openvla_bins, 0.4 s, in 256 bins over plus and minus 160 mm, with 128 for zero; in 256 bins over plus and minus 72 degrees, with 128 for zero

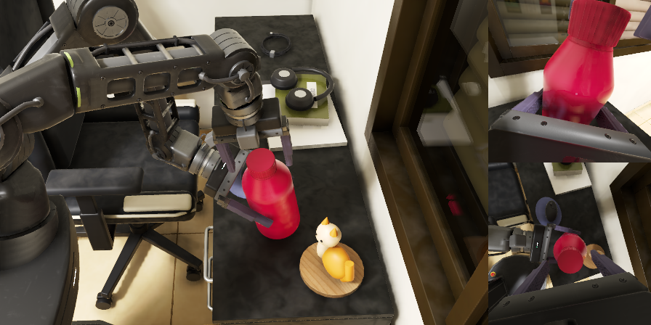R 29 -3 908, 19 55 81, 98 -12 -15, 96. L 68 77 1020, 88 47 -1, -42 79 -44, 99. Camera 911, -1 -70 -71

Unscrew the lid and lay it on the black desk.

129 131 133 128 128 128 162 128 128 128 128 128 128 209
